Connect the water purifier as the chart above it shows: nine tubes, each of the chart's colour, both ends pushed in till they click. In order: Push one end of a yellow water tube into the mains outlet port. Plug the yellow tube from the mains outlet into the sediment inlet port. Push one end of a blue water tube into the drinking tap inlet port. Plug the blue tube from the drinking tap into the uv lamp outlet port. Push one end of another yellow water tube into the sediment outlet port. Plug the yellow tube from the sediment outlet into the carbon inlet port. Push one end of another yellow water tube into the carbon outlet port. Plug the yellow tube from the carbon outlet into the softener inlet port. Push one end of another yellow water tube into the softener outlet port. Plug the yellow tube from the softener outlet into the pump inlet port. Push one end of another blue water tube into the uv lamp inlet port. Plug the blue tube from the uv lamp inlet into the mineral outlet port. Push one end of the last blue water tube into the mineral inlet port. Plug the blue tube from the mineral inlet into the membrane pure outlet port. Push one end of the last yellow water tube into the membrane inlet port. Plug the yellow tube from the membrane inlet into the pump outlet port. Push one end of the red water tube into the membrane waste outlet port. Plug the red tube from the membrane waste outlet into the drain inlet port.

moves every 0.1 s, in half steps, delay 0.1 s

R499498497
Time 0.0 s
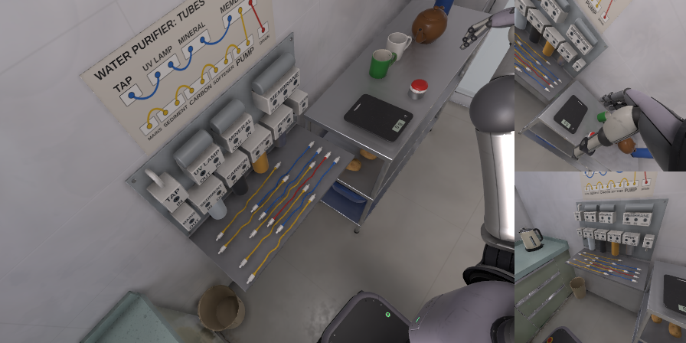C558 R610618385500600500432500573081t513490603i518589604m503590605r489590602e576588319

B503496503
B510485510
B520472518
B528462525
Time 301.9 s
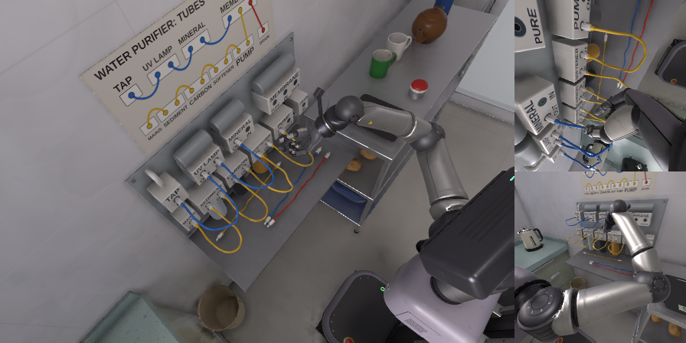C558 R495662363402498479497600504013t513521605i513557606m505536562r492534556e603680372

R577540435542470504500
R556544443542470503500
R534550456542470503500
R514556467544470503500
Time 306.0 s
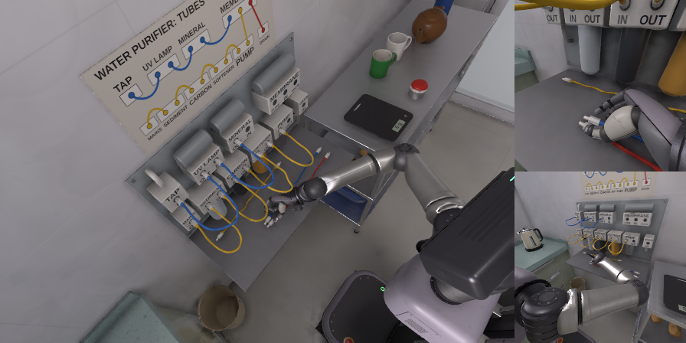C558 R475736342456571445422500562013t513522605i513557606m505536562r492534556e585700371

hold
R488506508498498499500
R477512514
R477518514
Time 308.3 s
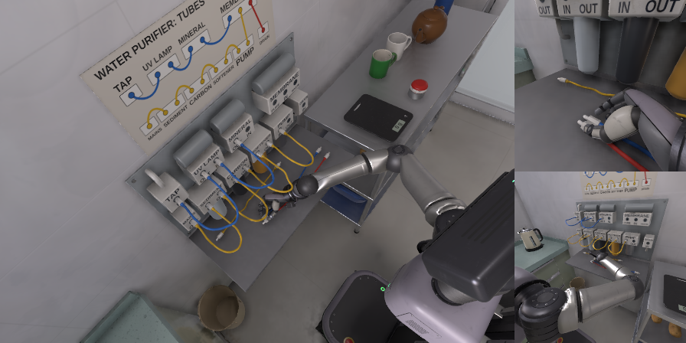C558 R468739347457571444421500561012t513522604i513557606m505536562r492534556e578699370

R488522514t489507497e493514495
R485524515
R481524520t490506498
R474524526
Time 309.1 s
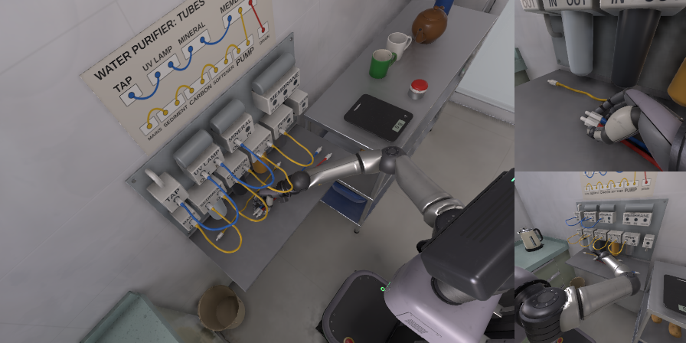C558 R463741352457571444421500561014t509521604i513559606m505537563r492534556e574699369

R515492485503504499500t496508498
R532488470500512500500t498507498i500495499
R537488463500514500500t501505499i500494499
R529488473t503504500
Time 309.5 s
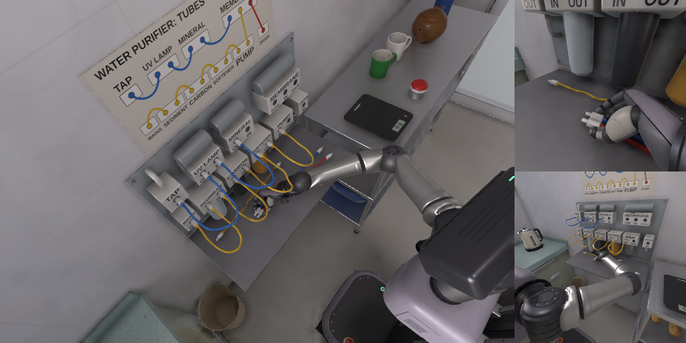C558 R466740349456571446423500564010t504525603i513559606m505537563r492534556e578700370

Rt504502500i500495499
R502498494500502500500t505499500
Rt505496501
Rt504495501
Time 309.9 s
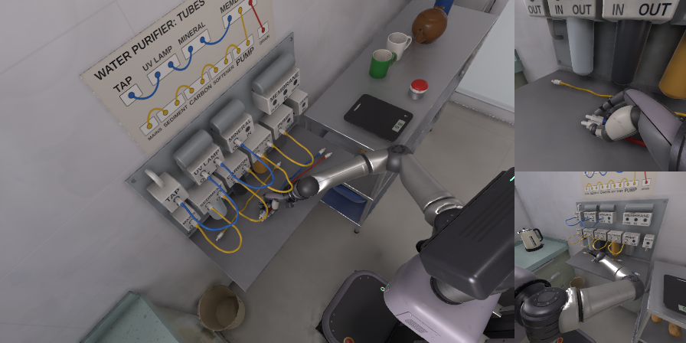C558 R468739347453571448425500566006t510527603i513554605m505537563r492534556e580700370

Rt502496501
Ri499500500
Ri500501500
hold
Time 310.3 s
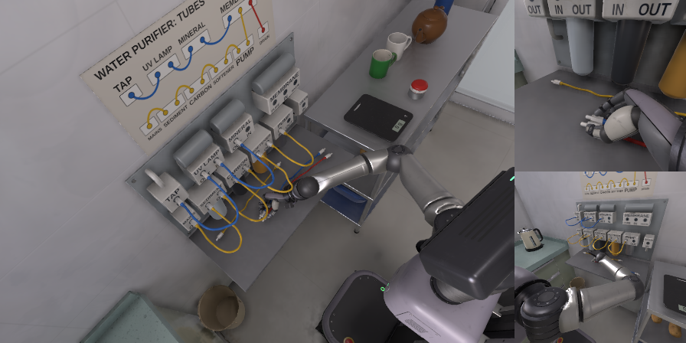C558 R468739347453571448425500566010t512523604i513554605m505537563r492534556e580700370

R499502497i500501500
Ri500501501
Ri500501501
Ri500501500
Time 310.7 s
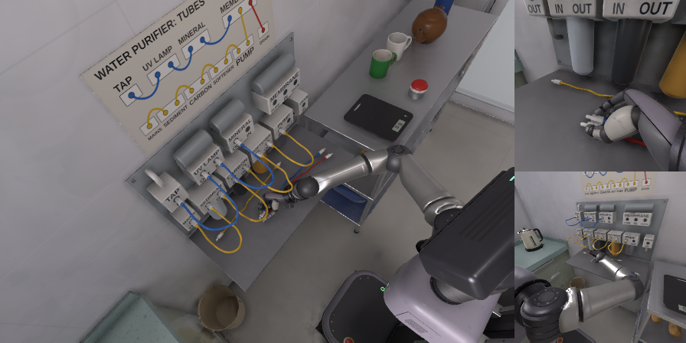C558 R468739347454571447425500566011t512523604i513556605m505537563r492534556e579700370

hold
hold
Ri499501500
R501496498500498500500
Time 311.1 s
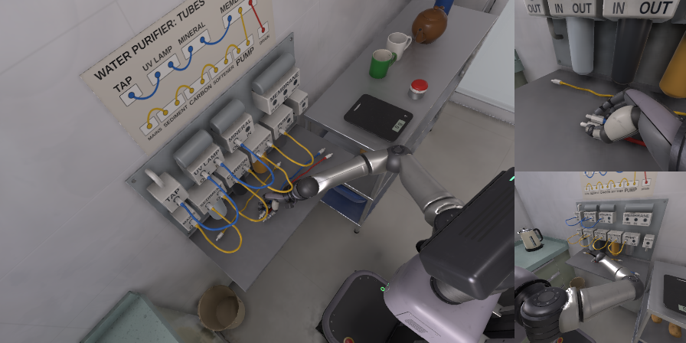C558 R468739347454571448425500566011t512522604i513556605m505537563r492534556e579700370

R506490500500490500500
R512482503499484502500
R512482503499484502500
R508488501
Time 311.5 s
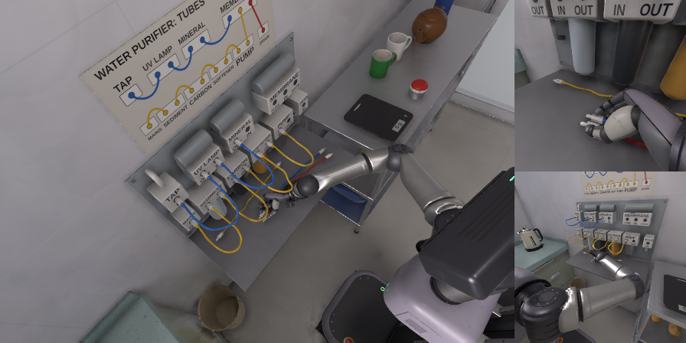C558 R469738347456571445422500562012t512522604i512557605m505537563r492534556e581698371

hold
hold
hold
hold
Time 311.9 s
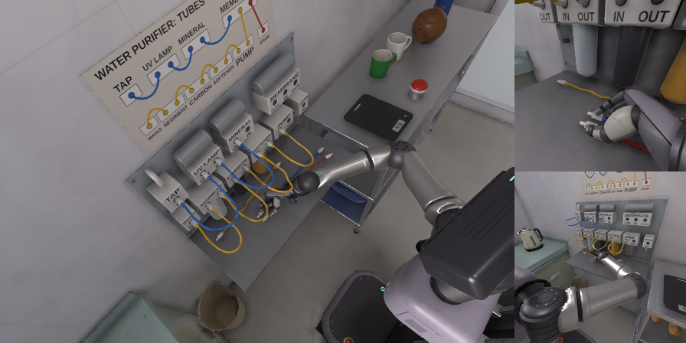C558 R470737348458571443420500560012t512522604i512557605m505537563r492534556e581697371

R481504514
R468510525500502500500
R468516525
R478520517
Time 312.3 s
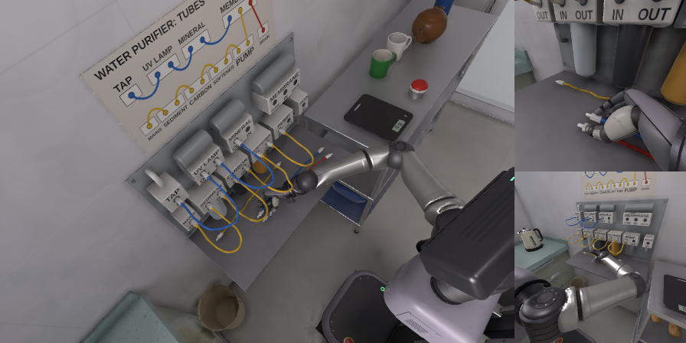C558 R467738350457571443420500560012t512522604i512557605m505537563r492534556e578697370

R486516512
R485514509
R489506506
R496504500t500499500
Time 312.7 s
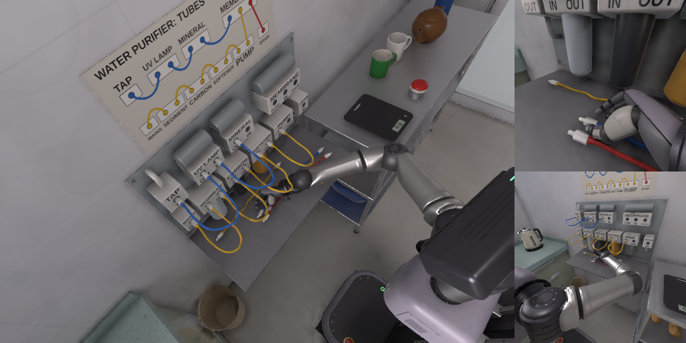C558 R464740352457571443420500560012t513523604i512557605m505537563r492534556e575697369

R502506496e503510499
R504510495
R502510496
hold
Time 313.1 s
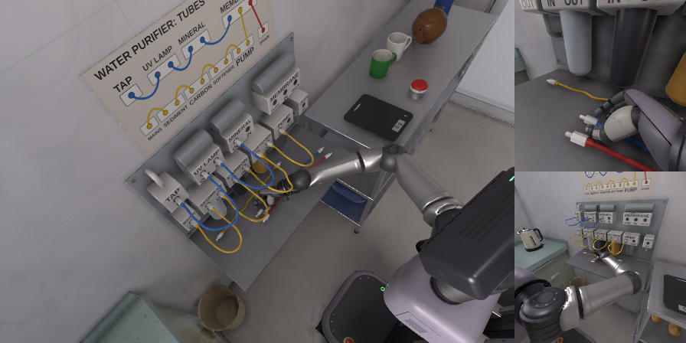C558 R464742352457571444420500561012t513522604i512557605m505537563r492534556e575699369

hold
Rt499504500i500496500
hold
Rt499504500i500495500
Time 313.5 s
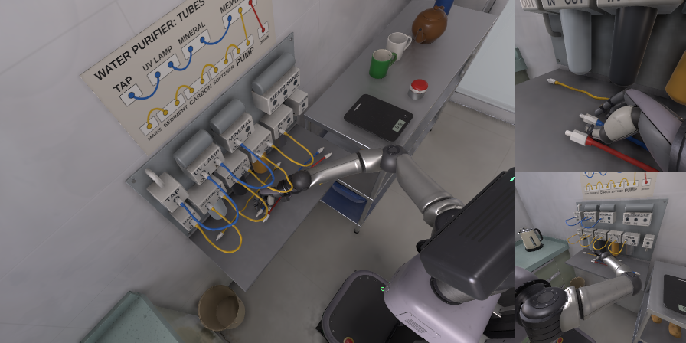C558 R464742352457570444420500561010t513524604i513556605m505537563r492534556e575699369

Rt499504500i500495500
Rt499504500i500495500
Rt499504500i501494500
Rt499505500i501493500
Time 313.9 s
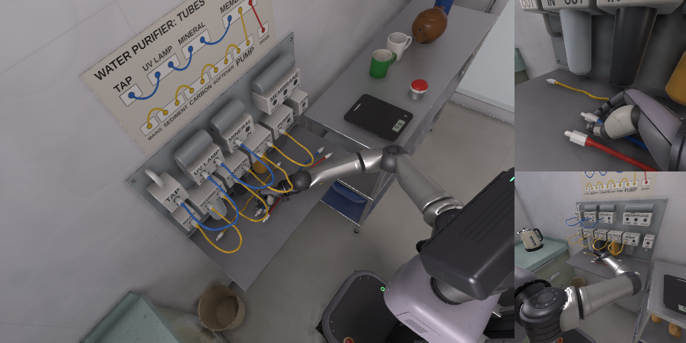C558 R464742352457570444420499561005t513527605i513552606m505537563r492534556e575699369

Rt500504499i501495499
Rt500509497i501490496m500500498r500500498
Rt500514495i502486494m500500497
Rt500515494i502486494r500500497
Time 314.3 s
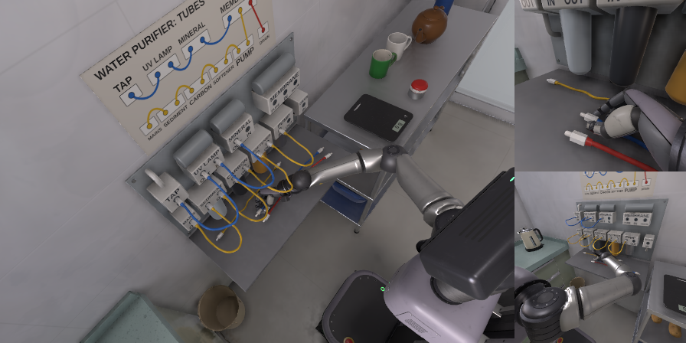C558 R464742352457570444420500561003t514528605i513550606m505537561r492534554e575699369

Rt501516494i503485494m500500497
Rt500515495r500500498
Rm500500497r500500498
hold
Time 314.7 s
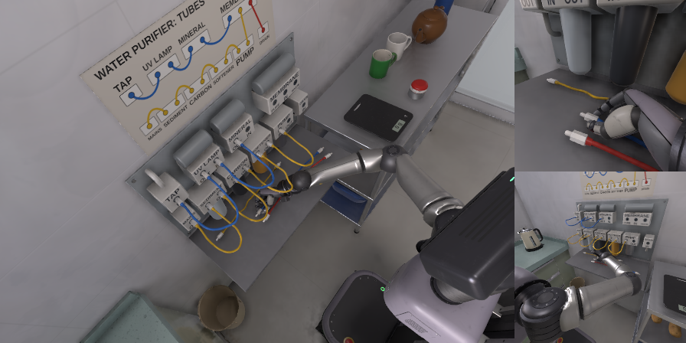C558 R464742352457570444420500561002t514529604i514550606m505537558r492534552e575699369

Rm500500497r500500498
hold
R499496497m500500498r500501498
R501484498m500500498r500501498
R512478488500500500500
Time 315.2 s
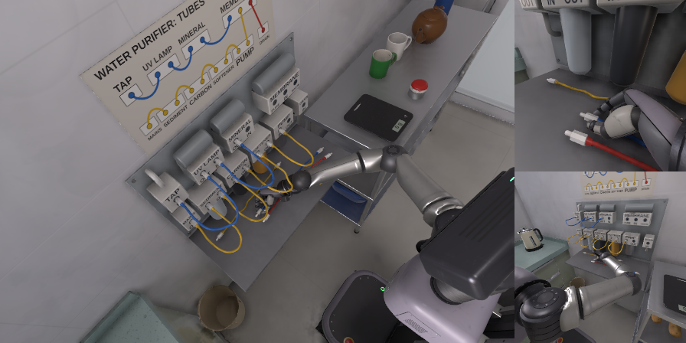C558 R464741352457571444420500561002t513529604i514550606m505537554r492535549e575698369

R534476471497500503500t501511497i500489497m500501498r500501498
R553480455493500506500t502507498i500493498m500501499
R563478444490500509500r500501500e566516508
R562472439488500512500m500500501r500500501
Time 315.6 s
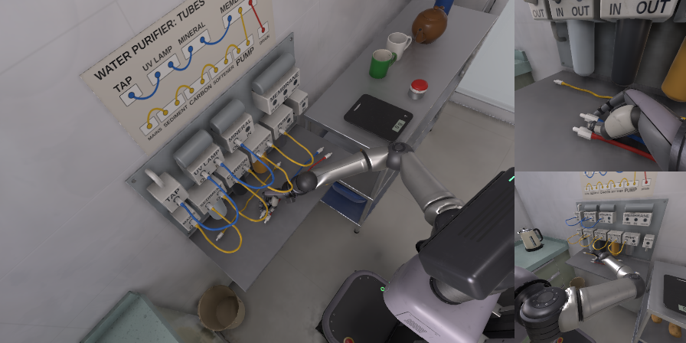C558 R471738347455568442421500561003t513528605i513551606m505538553r492536547e583698371

R559462436484498517500
R556450434480498522500
R551438435477498525500m500500501
R546424437473498528500t502509498i501491497
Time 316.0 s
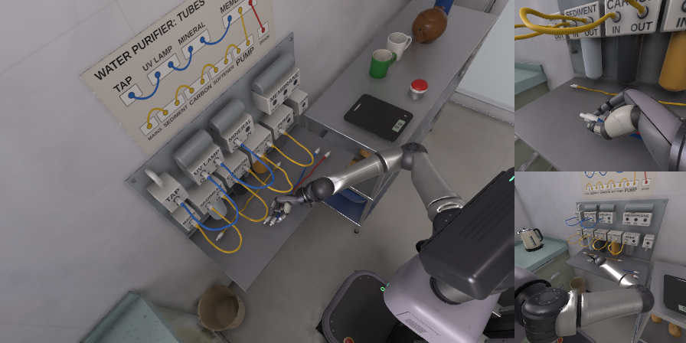C558 R480730337449557435421497561003t513528605i513551606m505538554r492536548e593702371

R541408439471500533500t502510497i501489496
R535396443471500538500t502512496i502488496m500500499r500500499e546538484
R527386451470502540500t502511497i502490497r500501499e534546482
R520380458473504539500t502512496i502488496e517550479
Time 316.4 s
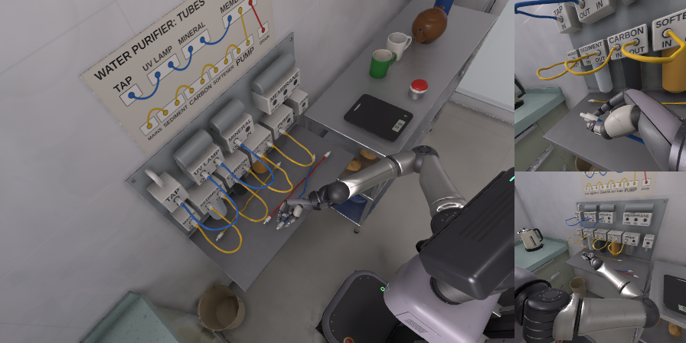C558 R486714327440535428422492562003t514529605i514550606m505538554r492536547e601707369

R511374468473508539500t502513495i502487495
R504370474474510537500t502514495i502485494
R500368480473510534500t501515495i502484494
R499366487472510532500e460516496
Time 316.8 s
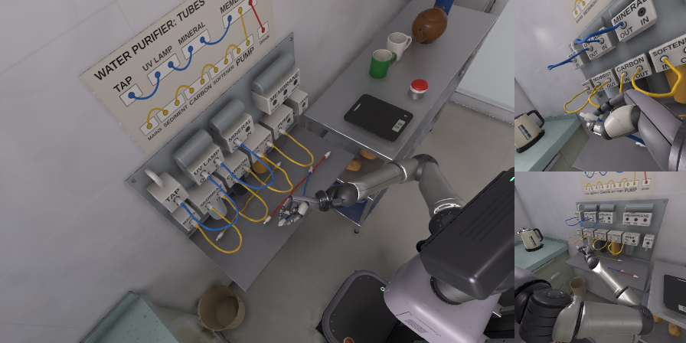C558 R487692323432511428427486567003t514529604i513550606m505538553r492537547e600714366

R501366492473512528500i502485495e458488508
R504370495476512522500t502513496i502487496m500500499e460464518
R506382500480510518500t501508497i501491497e467448521
R507394503483508515500t501506498i501492497m500500501e476440520
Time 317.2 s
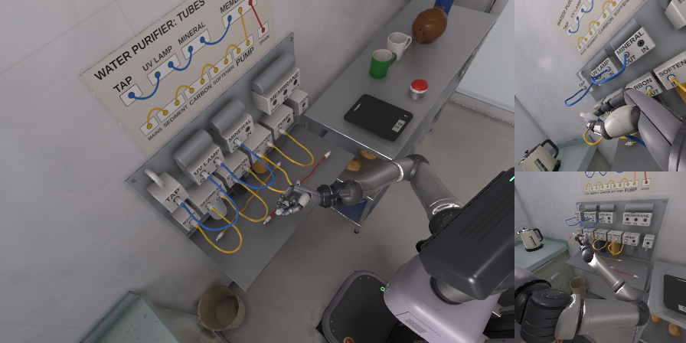C558 R488671323427491432433487573003t514529604i513550606m505538553r492537547e593710368

R510404508486508512500t501507498r500499501e489428521
R514408512490508509500i501493498e497428518
R516412513492508508500m500500501e502432516
R514426512493506506500e505446513
